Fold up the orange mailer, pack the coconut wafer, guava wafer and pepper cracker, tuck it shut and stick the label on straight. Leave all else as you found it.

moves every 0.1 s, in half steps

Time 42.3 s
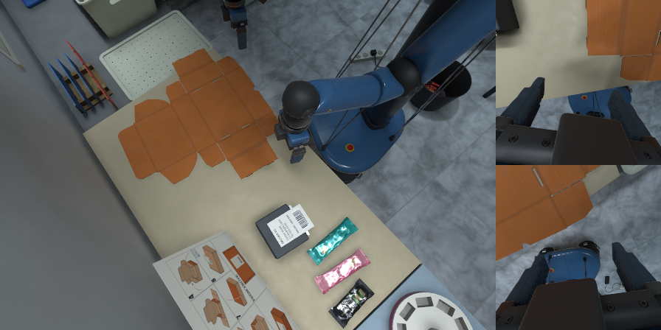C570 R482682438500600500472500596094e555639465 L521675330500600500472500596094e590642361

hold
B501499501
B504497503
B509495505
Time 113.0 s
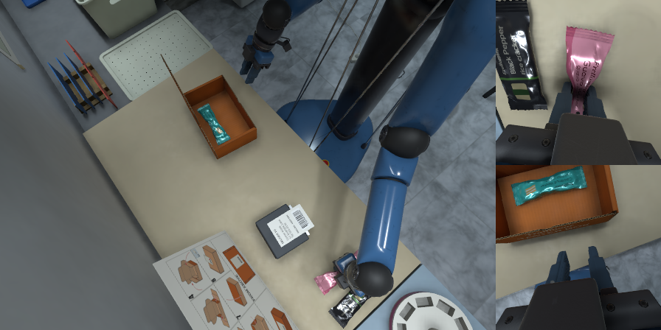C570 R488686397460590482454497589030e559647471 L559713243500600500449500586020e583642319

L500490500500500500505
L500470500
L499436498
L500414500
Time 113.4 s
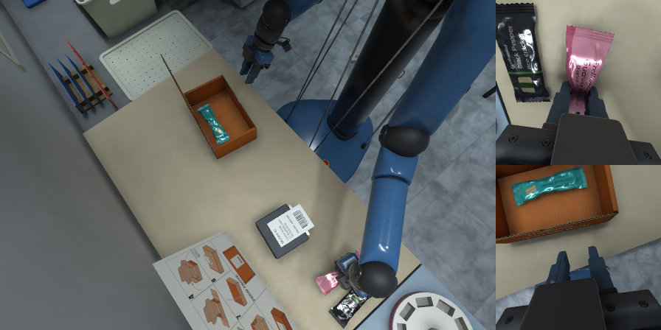C570 R488686397460590482454497589030e559648471 L559706243500600500449500586025e583642320

L500440500
L500480500
L500498500
hold
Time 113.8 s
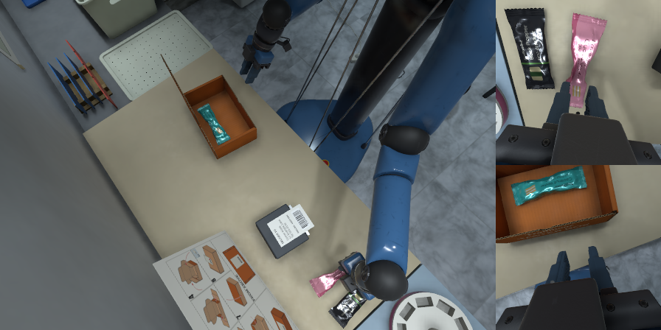C570 R488686397460590482454497589030e559648471 L559698243500600500449500586025e583642320

hold
L500498500500500500536
hold
hold
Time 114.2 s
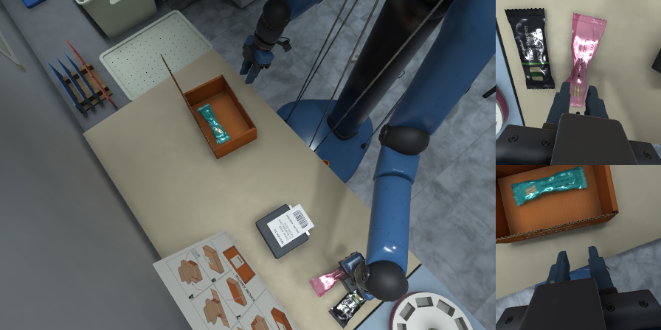C570 R488686397460590482454497589030e559648471 L559698243500600500449500586025e583642320

L500500500
hold
hold
hold
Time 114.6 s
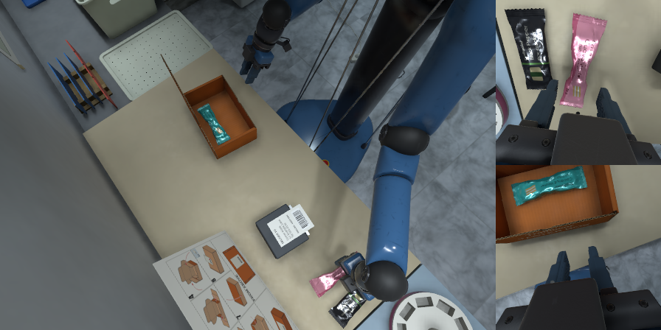C570 R488686397460590482454497589030e559648471 L559698243500600500449500586061e583642320

hold
L500508500
L496546495500502500500
L492582494
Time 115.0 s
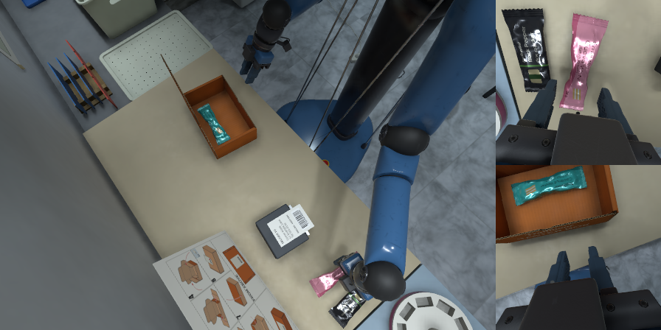C570 R488686397460590482454497589030e559647471 L558703243500600500450500587061e583642319

L493570495500502500500
L499540498500502500462
L500516500
hold
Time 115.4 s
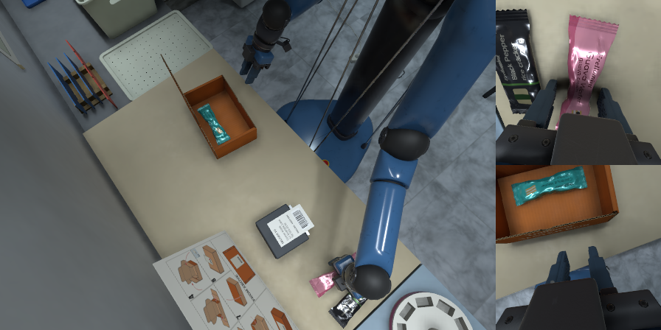C570 R488686397460590482454497589030e559647471 L558713242500600500451500587054e582641317

hold
hold
hold
L500500500500500500495
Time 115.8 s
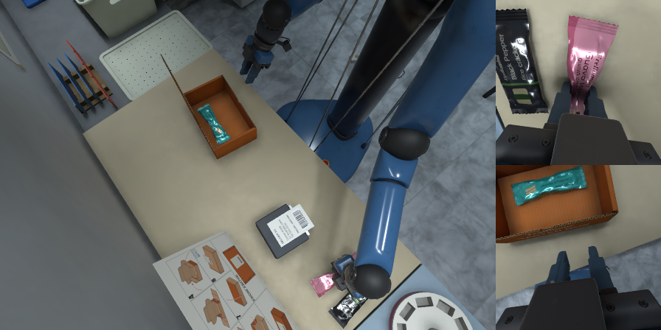C570 R488686397460590482454497589030e559647471 L558713242500600500451500587023e582641317

L500494500
L500484500
L500468500
L500454500
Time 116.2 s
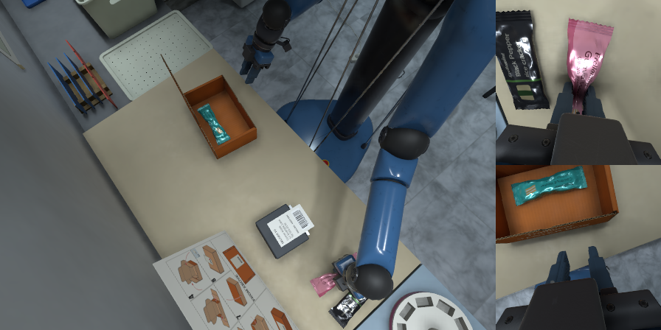C570 R488686397460590482454497589030e559648471 L558709242500600500451500587019e582642318

L500442500
L500440500
L500462500
L500488500
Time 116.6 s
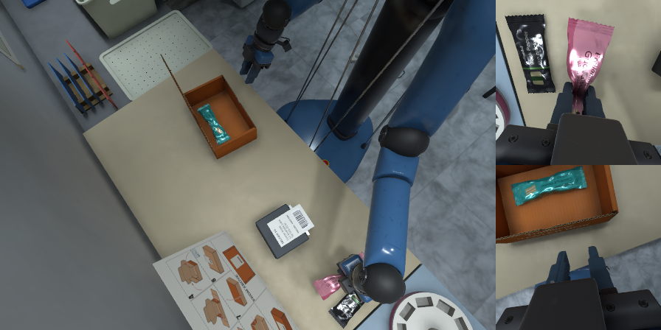C570 R488686397460590482454497589030e559648471 L558698242500600500451500587019e582642318

hold
hold
hold
hold
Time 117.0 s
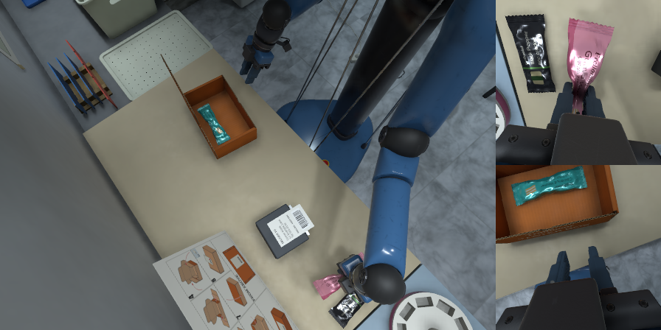C570 R488686397460590482454497589030e559648471 L558698242500600500451500587019e582642318

hold
hold
hold
hold
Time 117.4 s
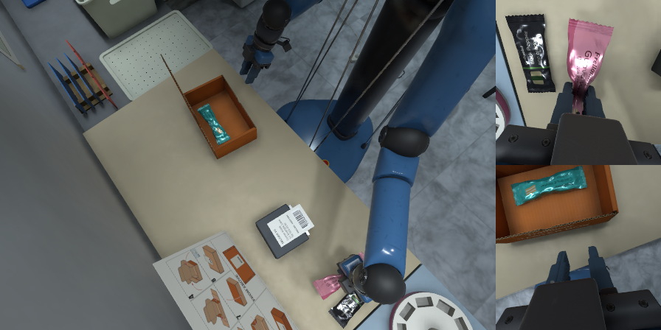C570 R488686397460590482454497589030e559648471 L558698242500600500451500587019e582642318

hold
hold
L473476545498482507500
L444452588496462514500
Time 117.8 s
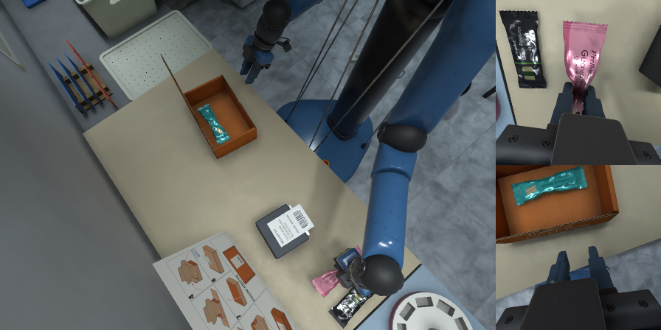C570 R488686397460590482454497589030e559647471 L553695249496600499443499582019e583643322

L433444606495456515500
L430448606497456515500
L430456606499454514500
L429464604501452513500
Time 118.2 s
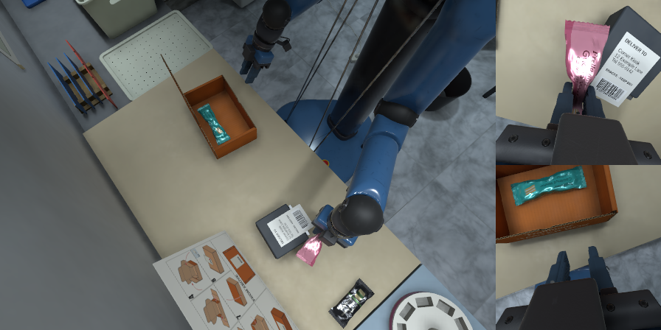C570 R488686397460590482454497589030e559648471 L538684272487599493419494558019e585649339

L427474605505444512500
L424480608509438511500
L420484609510438512500
L420490609510438512500
